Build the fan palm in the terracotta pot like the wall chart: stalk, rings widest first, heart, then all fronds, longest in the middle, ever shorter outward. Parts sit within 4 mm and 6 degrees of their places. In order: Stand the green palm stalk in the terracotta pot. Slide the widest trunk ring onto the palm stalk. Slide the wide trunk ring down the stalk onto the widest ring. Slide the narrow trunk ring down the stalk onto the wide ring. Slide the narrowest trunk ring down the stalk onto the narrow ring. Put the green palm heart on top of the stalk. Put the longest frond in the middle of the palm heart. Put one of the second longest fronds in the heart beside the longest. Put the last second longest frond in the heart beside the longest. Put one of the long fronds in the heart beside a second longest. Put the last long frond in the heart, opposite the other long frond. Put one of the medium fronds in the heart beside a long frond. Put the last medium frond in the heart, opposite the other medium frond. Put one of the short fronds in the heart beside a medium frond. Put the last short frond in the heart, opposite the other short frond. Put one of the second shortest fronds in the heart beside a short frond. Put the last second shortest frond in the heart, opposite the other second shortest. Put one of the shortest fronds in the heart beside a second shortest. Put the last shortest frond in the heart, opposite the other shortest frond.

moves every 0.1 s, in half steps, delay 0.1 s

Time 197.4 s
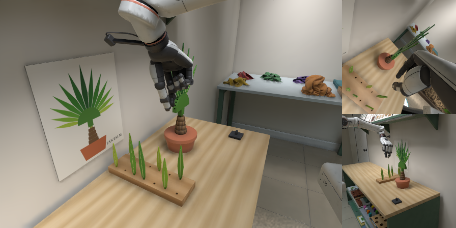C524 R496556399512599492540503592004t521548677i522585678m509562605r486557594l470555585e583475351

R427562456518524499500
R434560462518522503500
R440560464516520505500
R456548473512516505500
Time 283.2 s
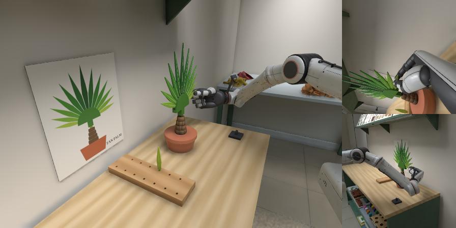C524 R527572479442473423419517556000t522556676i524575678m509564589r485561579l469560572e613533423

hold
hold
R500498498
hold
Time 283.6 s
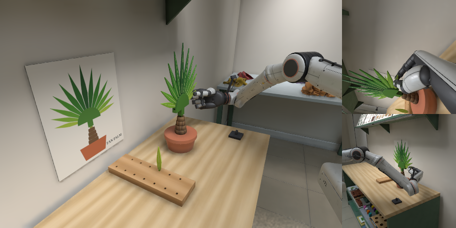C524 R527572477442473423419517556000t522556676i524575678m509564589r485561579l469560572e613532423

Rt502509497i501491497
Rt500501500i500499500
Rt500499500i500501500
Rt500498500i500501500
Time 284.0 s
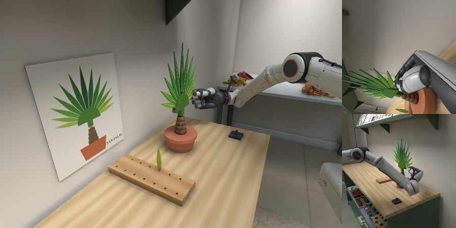C524 R526572477442473423419517556000t522556676i524576678m509564589r485561579l469560572e613532423

Rt500498499i500502499
Rt500498500i500502500
Rt500495500i499506500m500500503r500498503l500499502
Rt500497500m500498510r500497509l501496505
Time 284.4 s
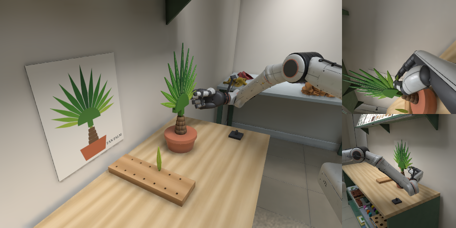C524 R526572477442473423419517556000t522553676i524578678m509564589r485561579l469560572e613532423

Rt500498500m500499507r500499507l501498505
Ri499501500m500499509r500499504l501498507
R506492506t500498501i499502500m500499507r500500503l501499505
R518478525m500498506l501499506
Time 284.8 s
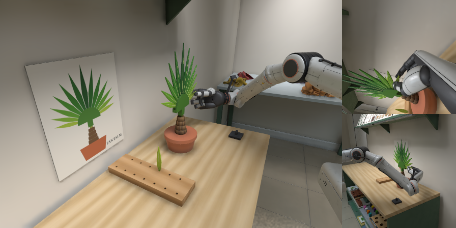C524 R526572477442473423419517556002t522550676i523583678m509563598r485558587l469557578e613532423

R526470536500500498500m500500503r500500503l501499503
R528470538500500494500m500501502r500500503l501500503
R524474527499502484500r500500503
R521480513498502472500
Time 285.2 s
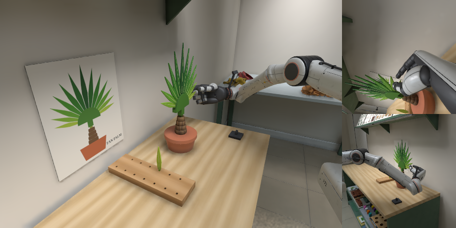C524 R531567484442474423419519555004t521548677i522585678m509562605r486558591l470555584e616535424

R518482503498500466500r500499502
R516484499498500462500
R516484497498502460500
R516482495498502460500
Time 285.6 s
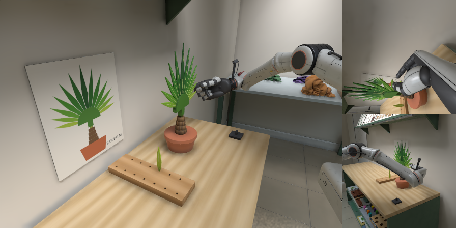C524 R534565486436487424426539555005t521548677i522585678m509562605r486557594l470556585e619523422

R515484491500502462500
R513486487500502462500
R509486483499504460500
R507486480499504460500
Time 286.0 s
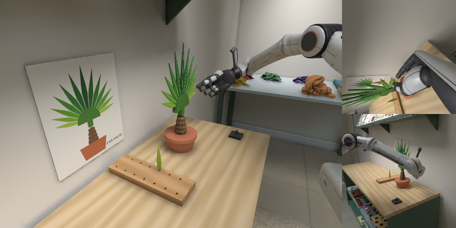C524 R537563485433505426442559556005t521548677i522585678m509562605r486557594l470556585e620509417

R502484474501502460500
R498488468502502462500
R492486464502504462500
R487486459501504460500
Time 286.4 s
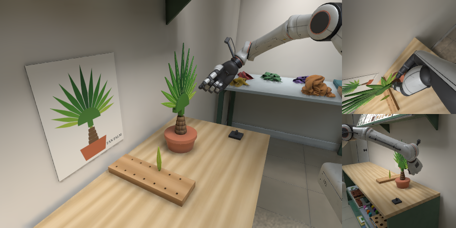C524 R538562480435524428464573558005t521548677i522585678m509562605r486557594l470556585e618495409

R483486455501504460500
R479488451504504462500
R474486443506504462500
R472486438506506462500
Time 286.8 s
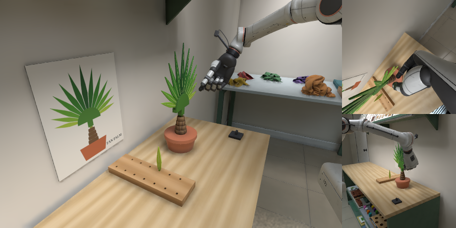C524 R536561471441543432490580560005t521548677i522585678m509562605r486557594l470556585e614484398

R468488434508506461500
R464490430508506461500
R459490426510506461500
R457492423512506463500
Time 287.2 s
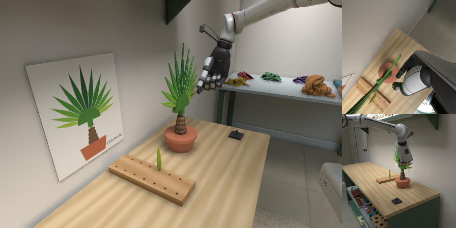C524 R531560460450560438513576563005t521548677i522585678m509562605r486557594l470556585e609475385

R455496419514506465500
R455502417516506467500
R453506415516506469500
R452512411518508469500
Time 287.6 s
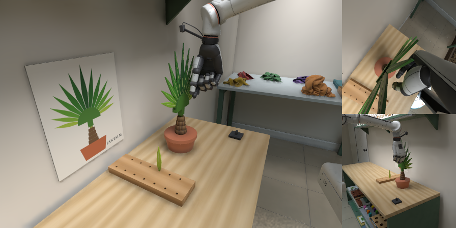C524 R522560442466579450538561570005t521548677i522585678m509562605r486557594l470556585e603471373

R450518409520508471500
R448526407522508471500
R448534407524508472500
R446542407526508474500
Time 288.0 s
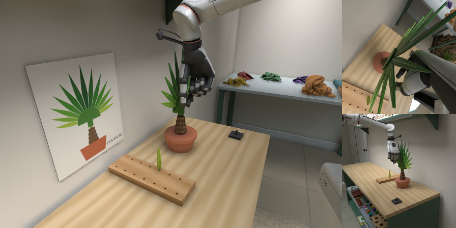C524 R513564425482592466554539575005t521548677i522585678m509562605r486557594l470556585e595471364

R444550411529508476500
R441556416531506478500
R437560426531502480500
R436562440529500484500
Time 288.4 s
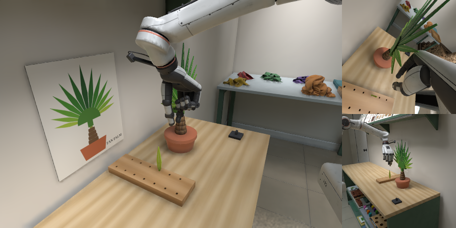C524 R502575407497599489564510577005t521548677i522585678m509562605r486557594l470556585e581478355

R441560454525498488500
R454546473518496493500
R471528488510496497500
R490512497
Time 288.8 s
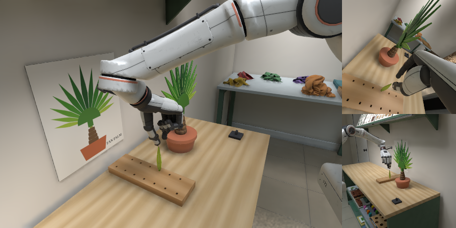C524 R491585399507599508563490577005t521548677i522585678m509562605r486557594l470556585e565492349

R500502498
hold
R502498500500500500500
hold
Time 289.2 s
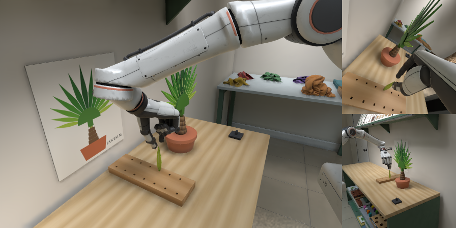C524 R488588398507599511562487577005t521548677i522585678m509562605r486557594l470556585e564494348

hold
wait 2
R502500504
hold
hold
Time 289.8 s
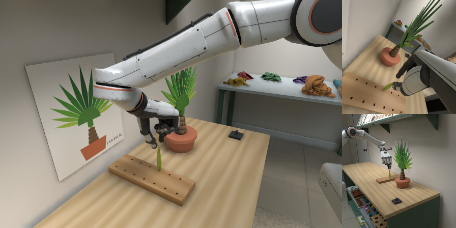C524 R488588398507599511562487577005t521548677i522585678m509562605r486557594l470556585e563494348

R504498500
hold
R502500500
R504512500
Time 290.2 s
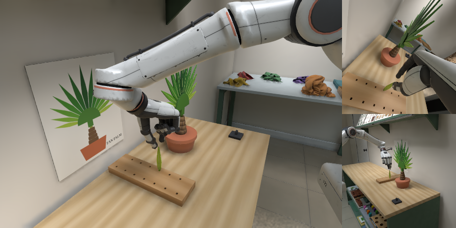C524 R489588398507599511562487577005t521548677i522585678m509562605r486557594l470556585e564494349

R506528500
R506542500
R502548500t500504500i500497500
R502540500t500507500i501495500
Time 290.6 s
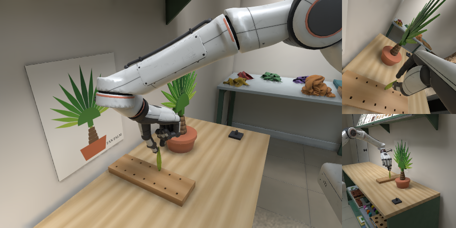C524 R489594398507599511562487577005t521548677i522585678m509562605r486557594l470556585e562496349

R502528500i501494500
R502512500500500502500t500506500i501494500
Rt500506500i500494500
Ri500494500
